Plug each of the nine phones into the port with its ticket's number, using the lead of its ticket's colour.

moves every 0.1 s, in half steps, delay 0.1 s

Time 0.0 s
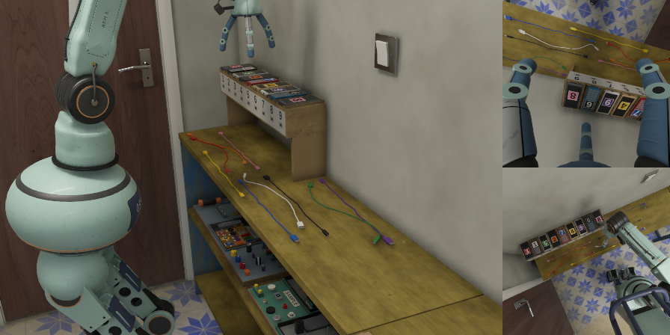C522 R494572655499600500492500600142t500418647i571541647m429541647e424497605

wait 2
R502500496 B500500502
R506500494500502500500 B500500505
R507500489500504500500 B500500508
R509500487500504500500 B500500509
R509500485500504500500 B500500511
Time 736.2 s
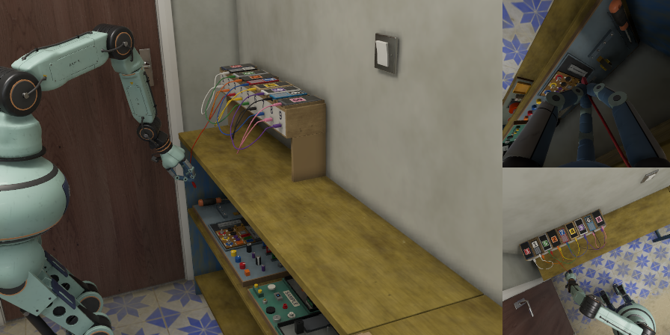C522 R432703732546587520573451547000t500494648i506504648m492504648e390568689

hold
hold
R500498500t500514493i485491491m516491491
R498496500t500517490i480488486m521488486
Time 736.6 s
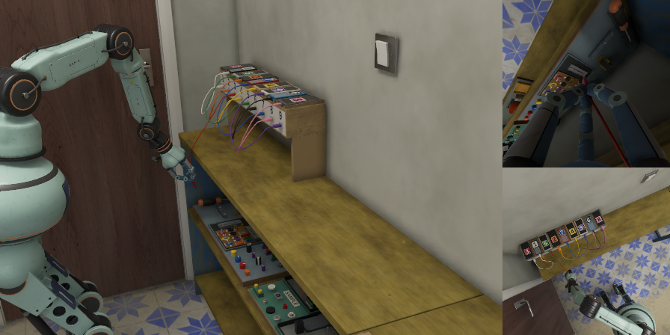C522 R432703732546587520573451547000t500495649i506504648m493505648e390568689

R498492500t500518490
R496486498
R496480496
R494476496
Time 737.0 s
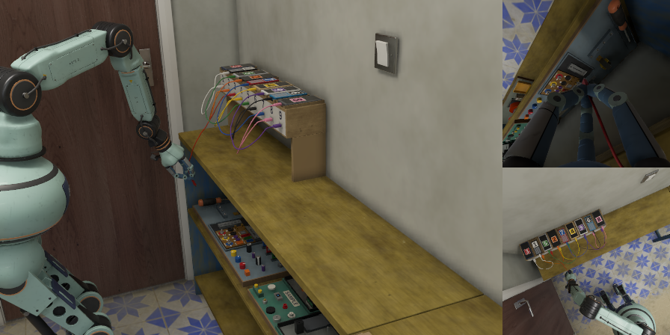C522 R431700732546587520573451547000t500495648i506504648m493505648e390565689

hold
R500494500
hold
R500500500
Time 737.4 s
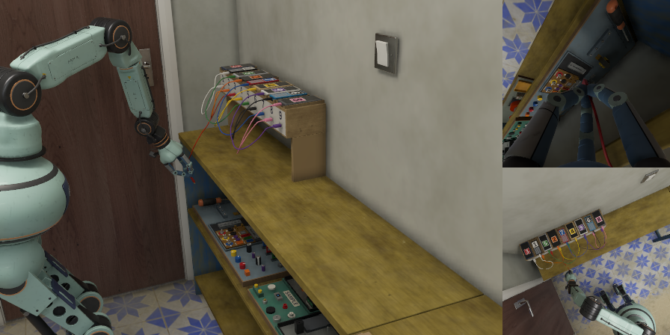C522 R431698732546587520573451547000t500495648i506504648m493505648e389563688

hold
hold
R496492498502504500500
R492480497504508500500
R484466493506512502500
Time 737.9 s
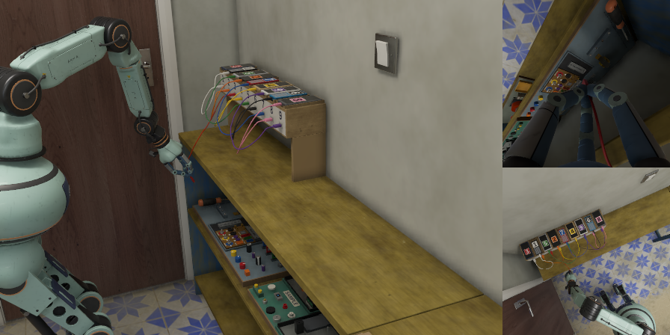C522 R430696732546586520575450544000t500495648i506504648m493505648e389561688

R477452491510516501500
R471440492514522501500
R470436494516526501500
R472436498520528503500
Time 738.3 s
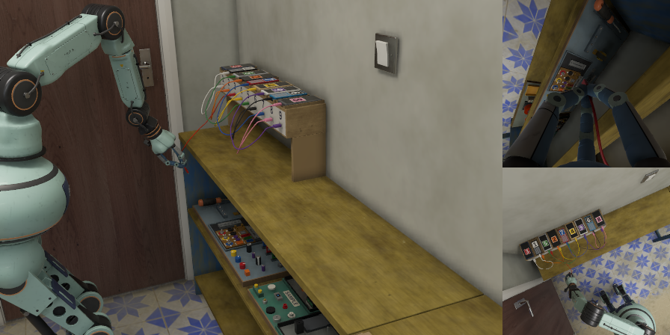C522 R424684730549585521580447527000t500495648i506504648m493505648e384549687

R474440504522528503500
R481448509524528502500
R485456513524528502500
R487458517524526502500
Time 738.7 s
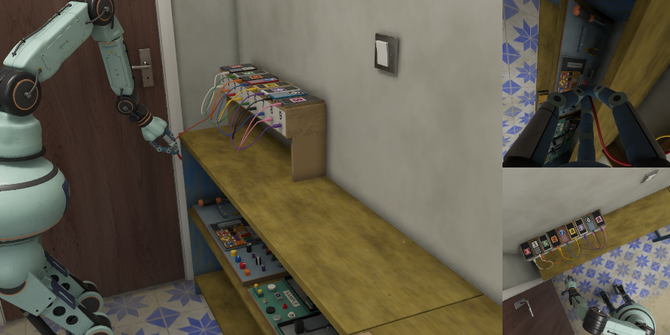C522 R420672732552581525584446499000t500495648i506504648m493505648e379540685

R487460519526526502500
R487460519526528502500
R487460517526526502500
R487460519526526500500
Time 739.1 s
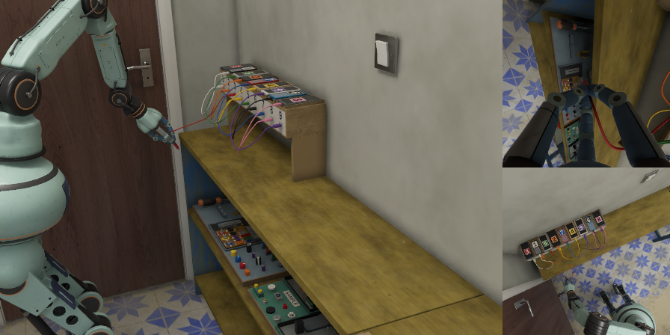C522 R417664736557577530582450472000t500495648i506504648m493505648e375535683

R487460519526526500500
R487460519526528502500
R487460519526528502500
R489462519526526502500
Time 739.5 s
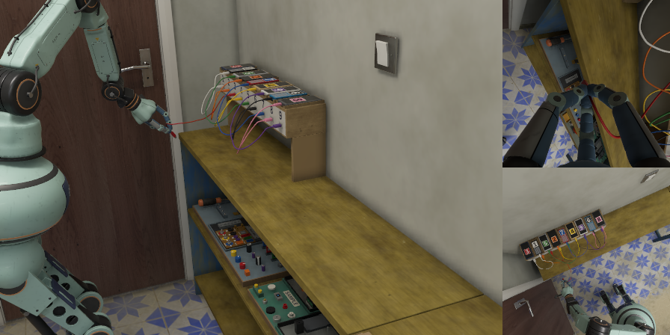C522 R415655740562572532574459447000t500495648i506504648m493505648e370531683

R491462519528524502500
R495464518528524502500
R499466518528522504500
R501468518530522504500
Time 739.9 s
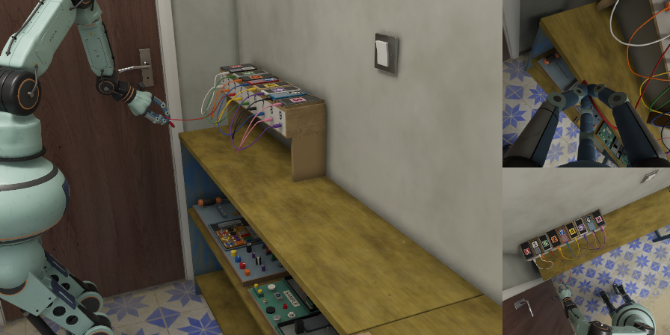C522 R414647744567566535564474427000t500495648i506504648m493505648e367528682

R505470516530520504500
R505472516530520504500
R507472516530520506500
R507472518530520506500
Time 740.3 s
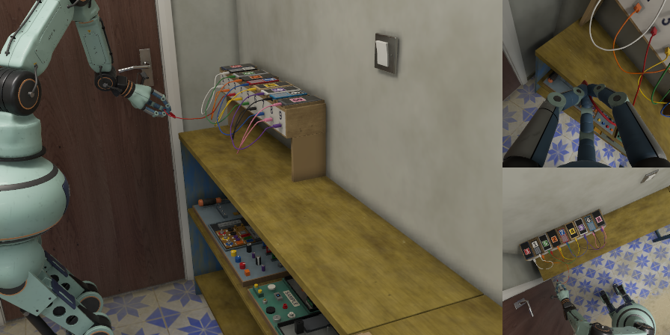C522 R415640748570560538552494415000t500495648i506504648m493505648e366526681

R507472516530520504500
R507470516532520504500
R505470518532520506500
R507472518530520506500
